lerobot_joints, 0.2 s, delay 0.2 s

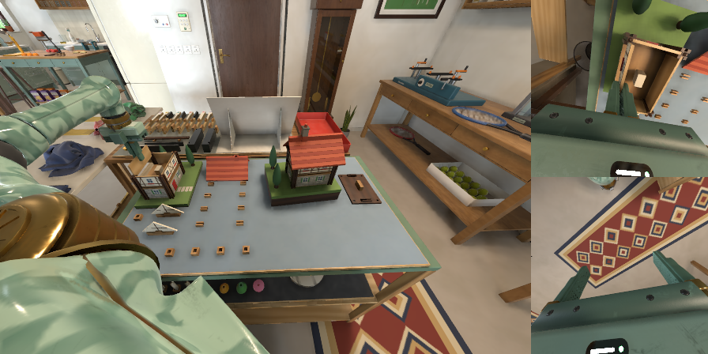R joints 50 134 -50 131 -90 84 -129, 229 -489 244, 1 -1 -100, 95 33 0, 110. L joints 108 104 -95 73 125 -116 -130, 252 723 172, 0 -1 -100, 68 -74 0, 3. Torso joints 314. Base. Head 39 42. Camera 140 53 537, 58 47 -67, 63 -77 0
{"right_j1.pos": 50.4, "right_j2.pos": 133.5, "right_j3.pos": -50.3, "right_j4.pos": 131.0, "right_j5.pos": -90.1, "right_j6.pos": 84.3, "right_j7.pos": -128.6, "right_grip.pos": 100, "left_j1.pos": 108.4, "left_j2.pos": 104.4, "left_j3.pos": -95.0, "left_j4.pos": 73.4, "left_j5.pos": 125.0, "left_j6.pos": -116.0, "left_j7.pos": -129.7, "left_grip.pos": 3, "t1.pos": 314.0, "forward.pos": 0.0, "left.pos": 0.0, "turn_left.pos": 0.0, "pan.pos": 39.3, "tilt.pos": 41.9}

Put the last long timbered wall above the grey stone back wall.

{"right_j1.pos": 50.4, "right_j2.pos": 133.5, "right_j3.pos": -50.3, "right_j4.pos": 131.0, "right_j5.pos": -90.1, "right_j6.pos": 84.3, "right_j7.pos": -128.7, "right_grip.pos": 100, "left_j1.pos": 107.5, "left_j2.pos": 104.5, "left_j3.pos": -100.6, "left_j4.pos": 73.2, "left_j5.pos": 122.4, "left_j6.pos": -107.1, "left_j7.pos": -134.4, "left_grip.pos": 0, "t1.pos": 314.0, "forward.pos": 0.0, "left.pos": -0.1, "turn_left.pos": 0.0, "pan.pos": 39.3, "tilt.pos": 41.9}
